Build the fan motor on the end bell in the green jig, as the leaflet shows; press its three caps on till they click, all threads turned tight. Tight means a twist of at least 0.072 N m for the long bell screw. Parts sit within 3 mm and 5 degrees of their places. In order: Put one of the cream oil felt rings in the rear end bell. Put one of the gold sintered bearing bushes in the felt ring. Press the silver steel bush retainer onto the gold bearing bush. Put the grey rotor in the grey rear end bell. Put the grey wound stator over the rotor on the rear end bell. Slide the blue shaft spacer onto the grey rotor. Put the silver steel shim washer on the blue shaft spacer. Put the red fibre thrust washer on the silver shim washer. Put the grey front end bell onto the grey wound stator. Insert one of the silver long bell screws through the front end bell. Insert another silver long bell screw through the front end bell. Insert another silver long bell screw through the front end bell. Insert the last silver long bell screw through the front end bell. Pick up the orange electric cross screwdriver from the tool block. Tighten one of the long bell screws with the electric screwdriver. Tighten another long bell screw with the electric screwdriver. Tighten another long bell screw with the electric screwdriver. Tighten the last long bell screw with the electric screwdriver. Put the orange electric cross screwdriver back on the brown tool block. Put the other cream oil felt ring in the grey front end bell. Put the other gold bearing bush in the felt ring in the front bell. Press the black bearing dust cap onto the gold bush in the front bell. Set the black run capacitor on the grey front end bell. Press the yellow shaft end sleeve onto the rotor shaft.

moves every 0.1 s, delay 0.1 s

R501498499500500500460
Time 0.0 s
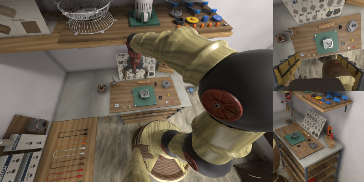C561 R502637356501600500600499498132e545528268

R499500495500498500460
R496503489500495500460
R492507480500490500500
R488511470500486500500
R484514464500482501500
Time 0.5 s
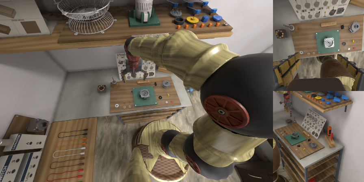C561 R500639351501600500600499508129e545527266

R483516462500481501460
R483515462500481501460
R484515463500482500460
R487513469499484500460
R491509477499488501460
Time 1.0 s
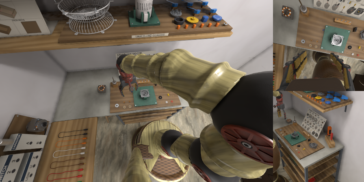C561 R491647334501600501593498538091e547527259

R495504487499494501460
R499500494499498501466
hold
hold
hold
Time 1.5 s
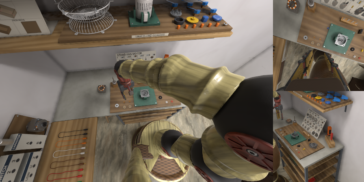C561 R489650328501600500588499548041e547527258

hold
hold
hold
R501498498
R502497498
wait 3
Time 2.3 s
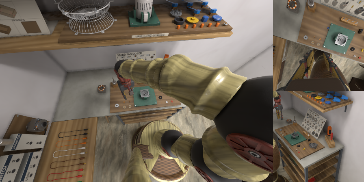C561 R489650327501600500588500548039e548527258

hold
R501501499
R501506499e499507501
R501511498e499514501
R501516498e499520501
R501520499e498521502
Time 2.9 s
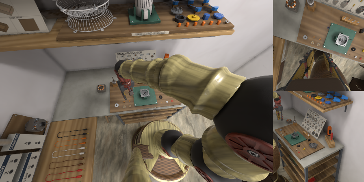C561 R489650327501600500588500548039e547526258

R501525499e497522504
R501524499e497522503
R501523499e498522502
R501521499e499522502
R501520499e499522502
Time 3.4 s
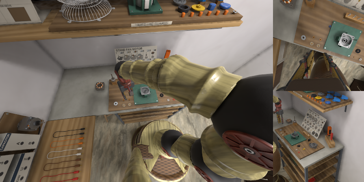C561 R489652327501600500588500548039e547526259

R501518499e499522501
R501519499e499522501
R501521499e499522502
R501520499e499522501
R501520499e499522501
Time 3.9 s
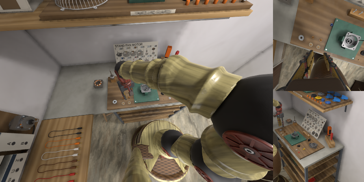C561 R489652327501600500588500548039e547528259

R501520499e499522501
R501521499e498522502
R501520499e498521502
R501518499e499520501
R501519499e499520501
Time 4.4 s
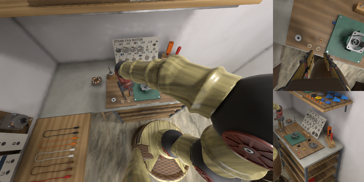C561 R489652327501600500588500548039e547528259

R501518499e499521501
R501519499e499521501
R501519499e499521501
R501519499e499521501
R501517499e499521500
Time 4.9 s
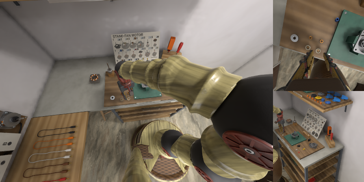C561 R489652327501600500588500548039e547528259

R501513499e501520499
R501507499e500513499
hold
hold
hold
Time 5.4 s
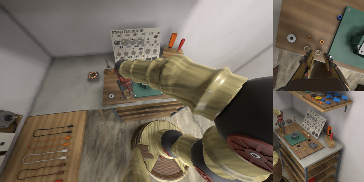C561 R489649327501600500588500548039e548527258

hold
hold
R500508499501500500500
R499516499
R499518499
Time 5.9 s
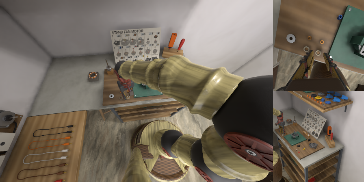C561 R488652327501600500588499548039e547528258

R500513500
R501507499
hold
hold
R501498500500500500478
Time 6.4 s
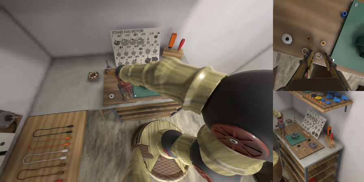C561 R488657327501600500588499548039e545529261

hold
hold
hold
hold
hold
